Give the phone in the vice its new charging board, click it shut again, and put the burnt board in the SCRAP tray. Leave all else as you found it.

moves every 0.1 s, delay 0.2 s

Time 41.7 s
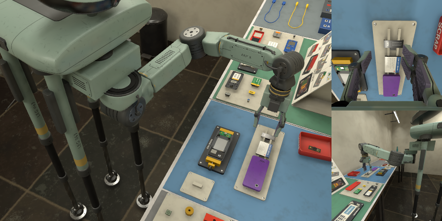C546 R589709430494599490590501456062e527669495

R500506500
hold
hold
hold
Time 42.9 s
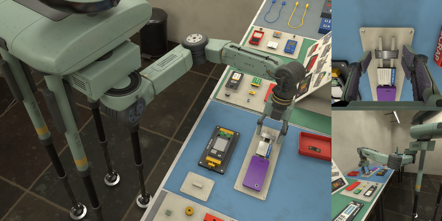C546 R592719429495599489590500456062e529674495

hold
hold
R500500500500500500477
hold
hold
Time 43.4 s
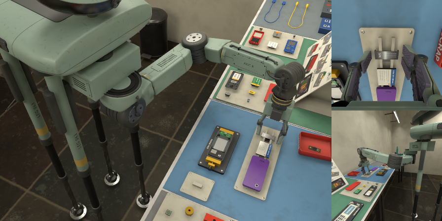C546 R592719429495599489590500457062e528673495

hold
hold
hold
hold
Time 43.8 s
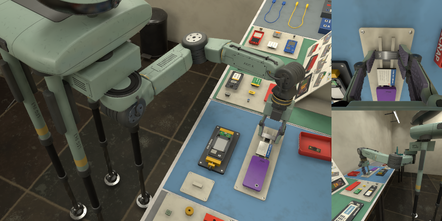C546 R592719429495599489590500457047e528673495

hold
R500499500
R500494500
R499487500
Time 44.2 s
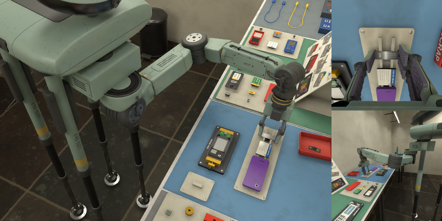C546 R592719429495599489590500457047e528673495

R493482500
R485481500
R472483500
R461487500e480492516
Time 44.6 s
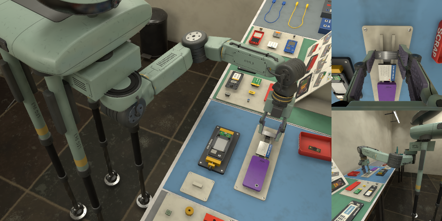C546 R591714429495599489590500456047e528672495

R454491501e476495519
R449494500e474496519
R450498500
R453501500
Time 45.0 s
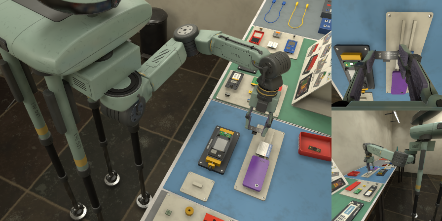C546 R576708429496599490590499457047e520669502

R462503500
R472506500e486504509
R485509500e492503505
R495511500e497503502
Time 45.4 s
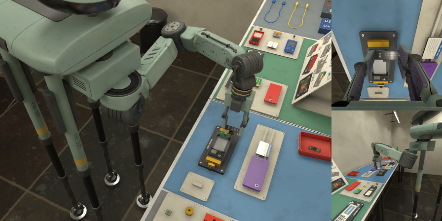C546 R557708429496599490590499457047e510670508

R500510500
R500508500
R500506500
R500504500
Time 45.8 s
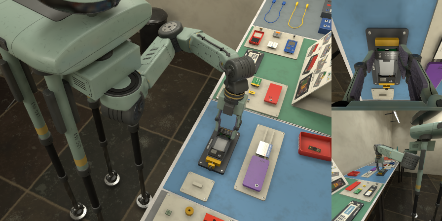C546 R553712429495599489590500456047e508671510

R500503500
hold
hold
R500504500
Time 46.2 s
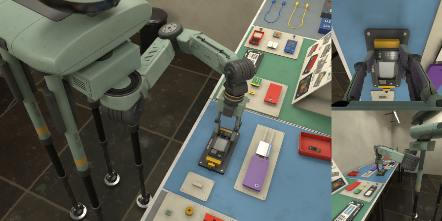C546 R553714429495599489590500457047e508672510

R500508500
R500511500
R500513500
R500514500
R500513500
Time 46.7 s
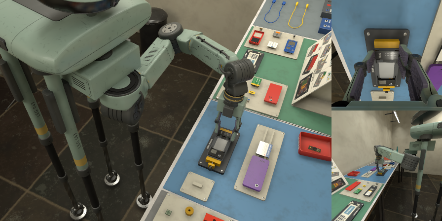C546 R553714429495599489590500457047e508673510

R500509500
R500505500
R500501500
R500498500
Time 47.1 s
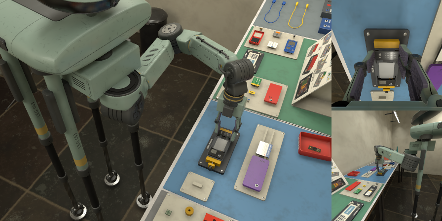C546 R553714429495599489590499457047e508673510

hold
hold
R500498500501500501511
hold
hold
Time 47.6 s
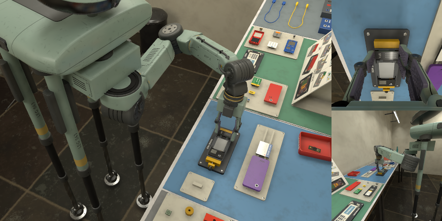C546 R553714429495599489590499457047e508673510

R500500500500500500500
R500499500
R500493500e499495500
R501488500e500489498
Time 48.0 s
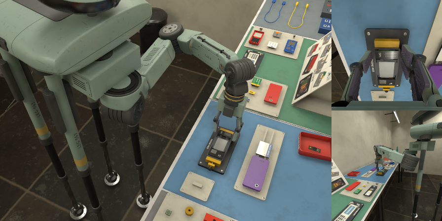C546 R553714429495599490590500457058e508673510

R507486497
R514488493
R525491488
R534494485
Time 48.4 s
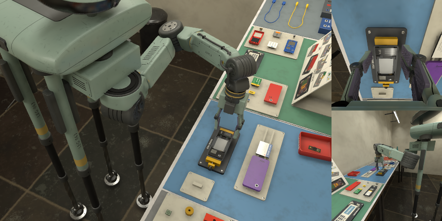C546 R554710429495599490590500457058e509669509

R538498482e529494478
R541500480e530494475
R541502480e529498475
R537505483e525500477
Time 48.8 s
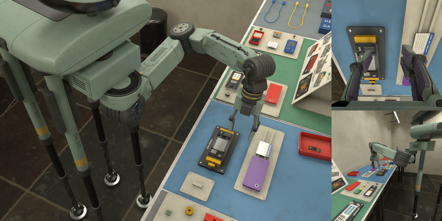C546 R566707423494599489590501457058e520667501

R528508487e518501482
R520510491
R510511495
R504509498
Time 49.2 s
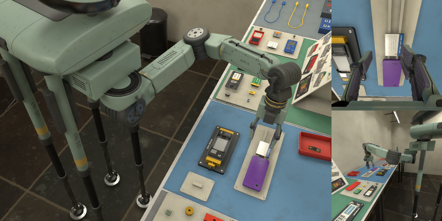C546 R582708416494599490590501457058e531667491

R501506500
hold
hold
hold
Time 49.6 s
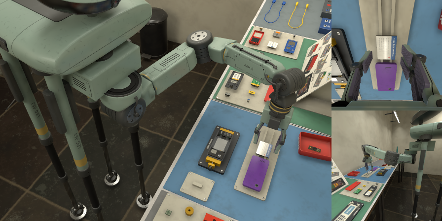C546 R585712414495599490590500457058e533669490

R499504500
R499509500
R499511500
R500510500
R500507500
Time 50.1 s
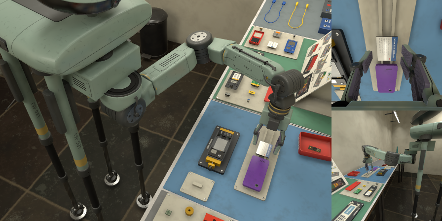C546 R584714414495599489590500457058e532670490

R500505500
R500503500
hold
hold
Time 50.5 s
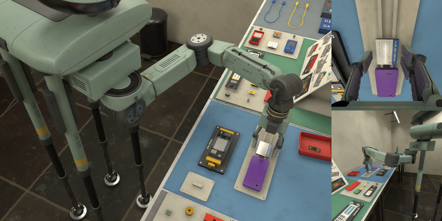C546 R584717414495599490590500457058e532672491

hold
R500500500499501500481
hold
R500500500500500500500
hold
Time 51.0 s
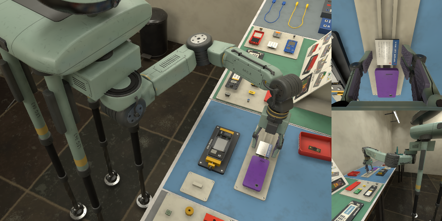C546 R584718414495599489590500456057e532672491

hold
hold
hold
R500500500500500500495
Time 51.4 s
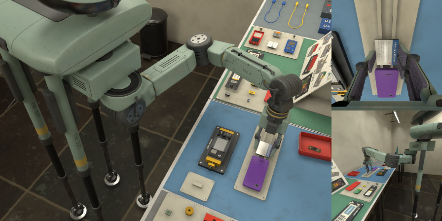C546 R584718414495599489590500456043e532672491

R500496500
R500490500e499490499
R497485501e498489500
R491483502e495490503
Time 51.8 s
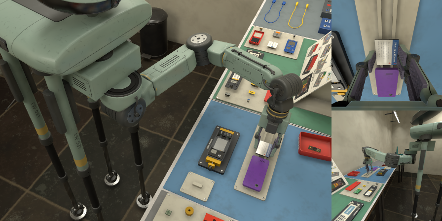C546 R584717414495599489590500456043e532672491

R480484503
R467486503
R458490505
R452493506e478496519
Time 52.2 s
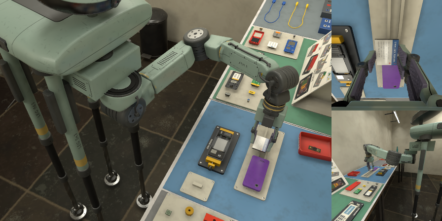C546 R579710415495599489590499456043e530668493

R452497506e476495519
R454500505
R460503504
R469505504
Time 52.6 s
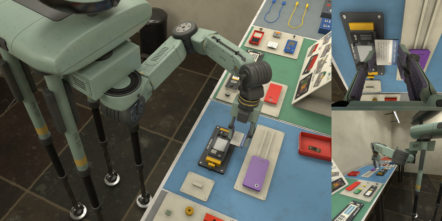C546 R559707417496599489590499456043e521666501

R479507502
R491509501
R498508500
hold
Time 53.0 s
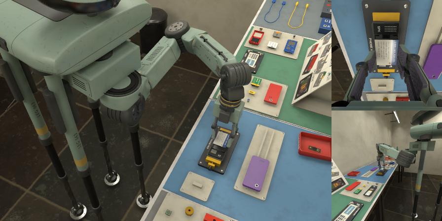C546 R547710419495599489590500456043e514668506

hold
hold
R501502500
R501505500e499498500
R500506499e499498500
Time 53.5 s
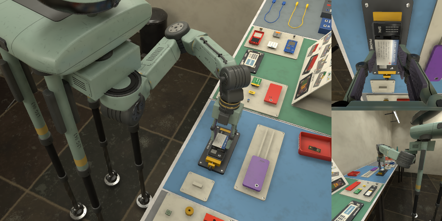C546 R547711419495599489590500456043e514669506

R500505500e500501500
R500505500
R500506500
R500503500
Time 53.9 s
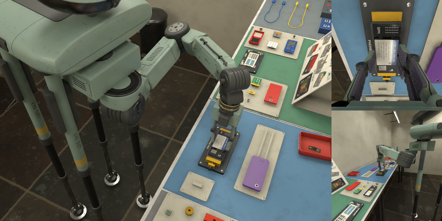C546 R547713418495599489590500456043e514669506

R500501500
hold
hold
R500501500500500500529
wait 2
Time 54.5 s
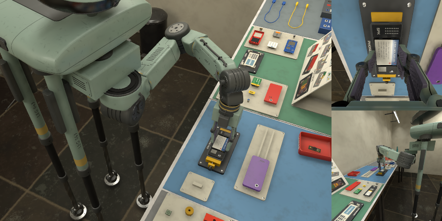C546 R547714418495599489590500456043e514670506

R500500500
hold
hold
hold
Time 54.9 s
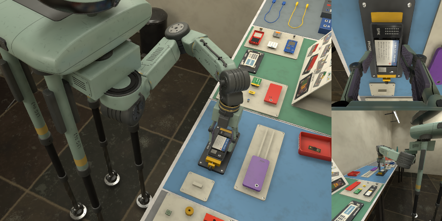C546 R547714418495599489590500456063e514670506

hold
R500496500
R500490500
R503486496501500500500
R508487491502500499500
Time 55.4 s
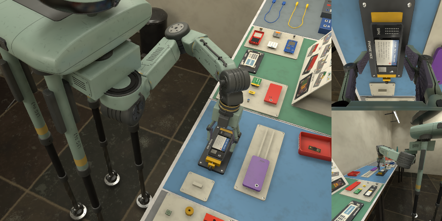C546 R547714418495599489590500456072e514670506

R516489483502500499500e520484481
R523492474503500499500e528483474
R529495468503500498500e533484467
R532498465503500498500e534486462
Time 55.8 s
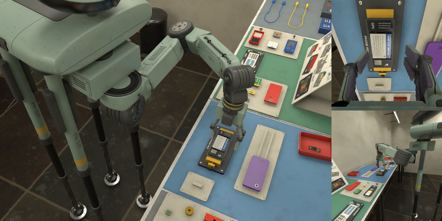C546 R551708415496600491590500456072e519665502

R533501465504500498500e532489461
R531504466504500498500e529493461
R527506471503500497500e523496467
R520509479502500497500e516499476
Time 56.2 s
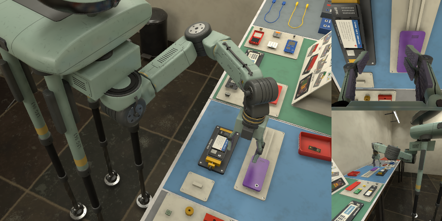C546 R564707401497600496590501456072e533659486

R513511487
R505511494
R501508499
hold
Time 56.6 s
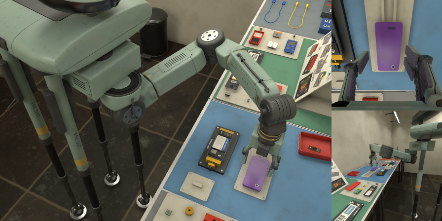C546 R573710391500600500590500456072e541658475

hold
hold
R501505500
R501510500
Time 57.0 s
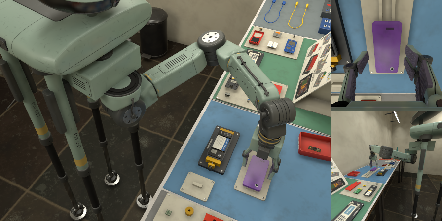C546 R573712391500600500590500456072e541660475

R500512500
R500510500
R500507500
R500505500
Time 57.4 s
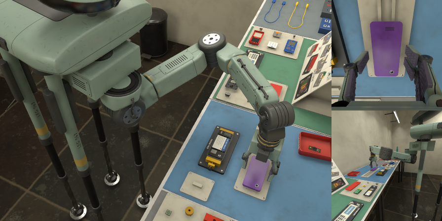C546 R573716391500600500590500456072e541662475

hold
R500501500
R500500500
hold
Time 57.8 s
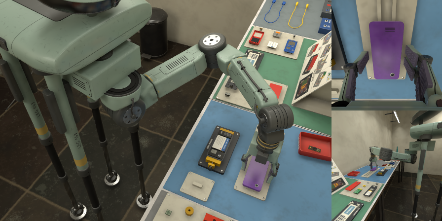C546 R573718391500600500590500456072e542663476

R500500500500500500477
hold
hold
hold
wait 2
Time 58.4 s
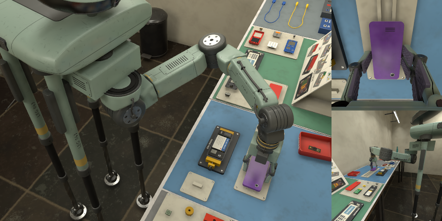C546 R573718391500600500590500456057e542663476

hold
hold
R500499500
R500493500
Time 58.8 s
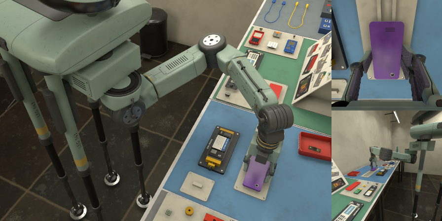C546 R573718391500600500590500456057e542663476

R499487501500500500490e497489499
R495484505e494488503
R490484511
R481486520
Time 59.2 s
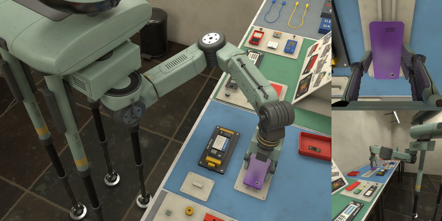C546 R573714391500600500590500456057e541661476

R474488528
R469492533e474497532
R466495535e470498534
R467498534e469502533
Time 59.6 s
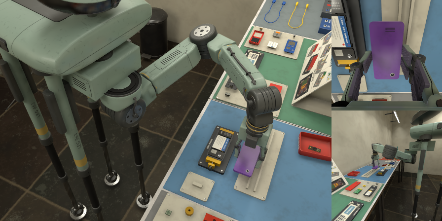C546 R564709400501600499590499456057e535659483

R470501532e470505529
R475505527
R482507518
R490509509
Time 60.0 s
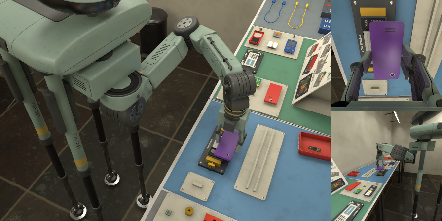C546 R551708414501600499590499456057e522659497

R496511503
R500510501
R501508500
R500506500
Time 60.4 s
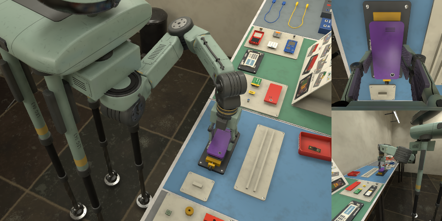C546 R547712418500600500590500456057e517662502

R500504500
R500502500
hold
hold
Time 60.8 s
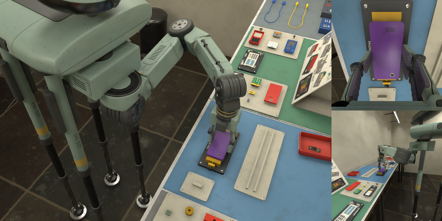C546 R547714418500600500590500456057e517664502

R500504500
R500508500
R500511500e500502500
R500514500e500502500
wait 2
R500509500
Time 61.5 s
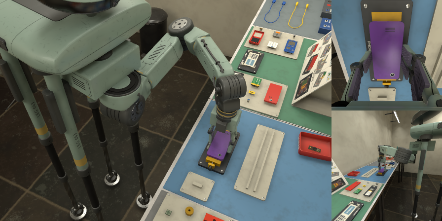C546 R547715418500600500590500456057e517663502

R500505500
R500502500
R500499500
R500498500
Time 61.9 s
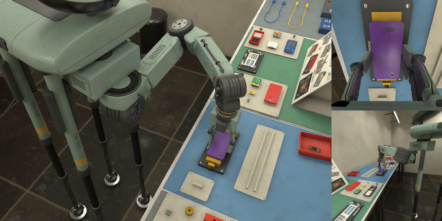C546 R547715418500600500590500456057e517663502

hold
hold
R500496500501500500533
R500493500
R500487500
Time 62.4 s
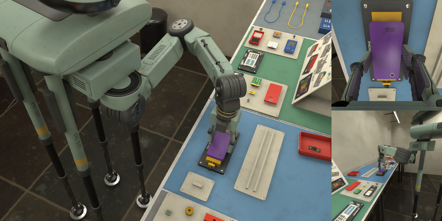C546 R547715418500600500590500456057e517664503

R500482500
R500476500e497487498
R498472502e495486499
R492465506e490486502
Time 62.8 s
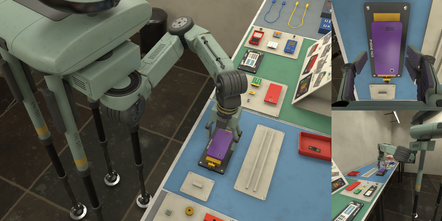C546 R547709418500600501590500456081e517661502

R487461511e485486505
R483470515e481491509
R482483515e482497510
R488494510e489501507
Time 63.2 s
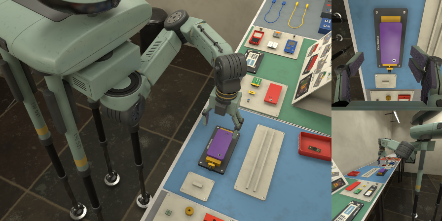C546 R544695420500600500590500456090e513655502

Re496500503
hold
hold
hold
